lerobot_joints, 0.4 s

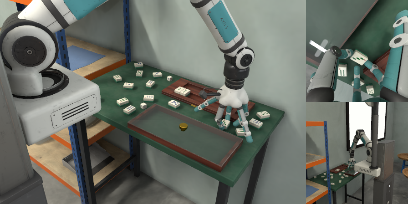R joints 27 52 91 0 37 -20, 578 -257 22, 0 0 -100, 99 -13 0, 42, tips 0 -29 147, 112 -36 129, 17 24 146, -17 23 146, -113 -37 129. Torso joints 697. Base. Camera -209 -632 612, 63 58 -52, 68 -73 1
{"j1.pos": 26.5, "j2.pos": 51.6, "j3.pos": 91.2, "j4.pos": 0.3, "j5.pos": 37.0, "j6.pos": -19.6, "grip.pos": 26, "thumb_x.pos": 0.0, "thumb_y.pos": -28.5, "thumb_z.pos": 146.6, "index_x.pos": 112.3, "index_y.pos": -36.4, "index_z.pos": 129.4, "middle_x.pos": 17.3, "middle_y.pos": 23.9, "middle_z.pos": 146.4, "ring_x.pos": -16.7, "ring_y.pos": 22.9, "ring_z.pos": 146.5, "little_x.pos": -112.8, "little_y.pos": -36.7, "little_z.pos": 129.2, "t1.pos": 696.7, "forward.pos": 0.0, "left.pos": 0.0, "turn_left.pos": 0.0}

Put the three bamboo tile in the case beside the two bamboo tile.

{"j1.pos": 24.7, "j2.pos": 47.4, "j3.pos": 93.3, "j4.pos": 1.1, "j5.pos": 38.6, "j6.pos": -17.3, "grip.pos": 23, "thumb_x.pos": 0.0, "thumb_y.pos": -26.3, "thumb_z.pos": 146.5, "index_x.pos": 108.3, "index_y.pos": -35.4, "index_z.pos": 133.4, "middle_x.pos": 16.3, "middle_y.pos": 21.9, "middle_z.pos": 145.5, "ring_x.pos": -15.3, "ring_y.pos": 21.7, "ring_z.pos": 145.5, "little_x.pos": -108.8, "little_y.pos": -34.9, "little_z.pos": 133.1, "t1.pos": 696.7, "forward.pos": 0.0, "left.pos": 0.0, "turn_left.pos": 0.0}
